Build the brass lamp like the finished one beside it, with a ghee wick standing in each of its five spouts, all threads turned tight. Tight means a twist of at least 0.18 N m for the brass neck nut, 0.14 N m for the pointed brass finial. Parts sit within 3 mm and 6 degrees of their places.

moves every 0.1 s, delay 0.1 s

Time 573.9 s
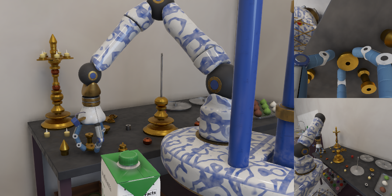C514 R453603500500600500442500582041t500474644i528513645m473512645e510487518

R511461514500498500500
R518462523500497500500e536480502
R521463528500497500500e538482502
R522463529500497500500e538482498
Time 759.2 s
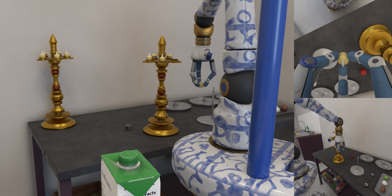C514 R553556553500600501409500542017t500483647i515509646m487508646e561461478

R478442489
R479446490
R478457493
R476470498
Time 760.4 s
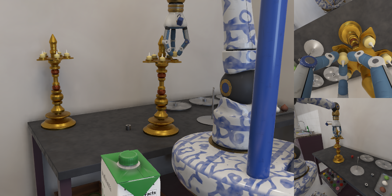C514 R527529554500600500409500542017t500483647i515509646m487508646e558461478

R500503501498500500500
R500507501497500499500
R501509501497500499500
R501509500t500504498i496497498m503499499
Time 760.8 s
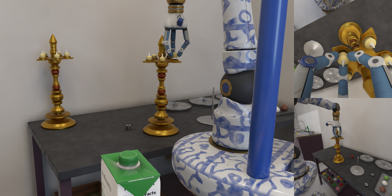C514 R527530554500600498409501542017t500483647i515509646m487508646e557462480

R500506500t500501500i499499500m501500500
Rt500499500i501500500m499500500
Rt500499500i501501500m499500500
Rt500498499i502501500m498501499
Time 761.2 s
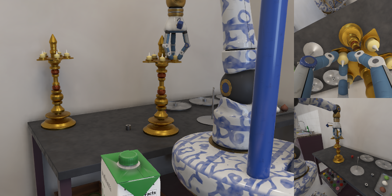C514 R528533554501600496409502542019t500482647i515509646m486508646e557462481

Rt500498500i503502501m498502500
Rt500494500i507504501m495503500
Rt500495500i508504501m495503501
Ri505502501
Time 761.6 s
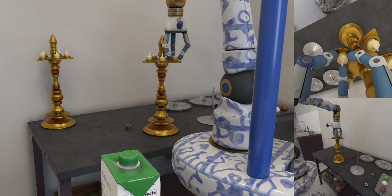C514 R527533554501600496409502542025t500478647i517511646m483510646e557462481

Rm497501500
Rm498501500
hold
hold
R500490500t500494500i504502499m495503500
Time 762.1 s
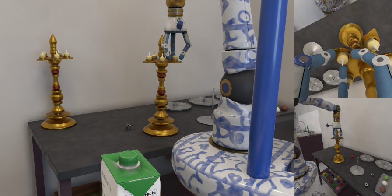C514 R527533554501600496409502542034t500475647i522513647m479512646e557462481

R501480500t500489500i509505499m490506500
R504476498t500488500i510506500m490506500
R510479496501500500500
R524487492t500497500
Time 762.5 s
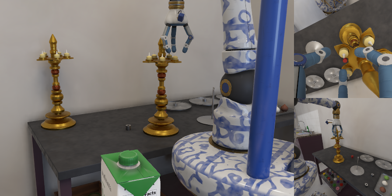C514 R529525553501600497409502542055t500464647i530518646m470518646e557462480

R537495487501500500500
R547499484501500500500
R549500483502500500500
R540500486
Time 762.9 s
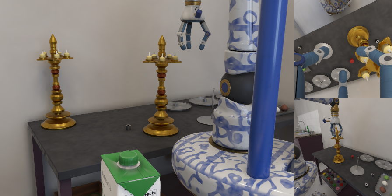C514 R545523547500600499409500542059t500462647i532519647m468519646e563460470

R527500490
R513500496
R504500499500500500500
hold
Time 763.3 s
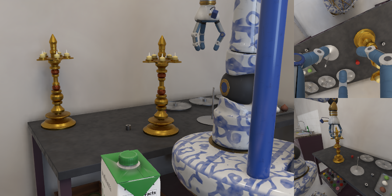C514 R555523543500600500409500542059t500462647i532519647m468519646e566460463

hold
R500500500
hold
hold
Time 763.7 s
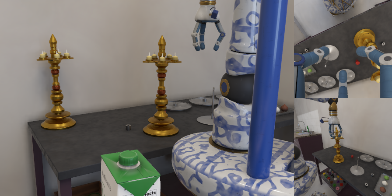C514 R555523543500600500409500542059t500462647i532519647m468519646e566460463

hold
hold
hold
hold
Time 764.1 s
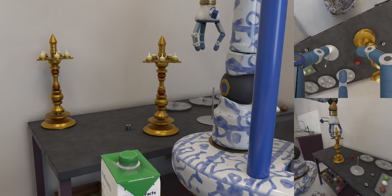C514 R555523543500600500409500542059t500462647i532519647m468519646e566460463

done
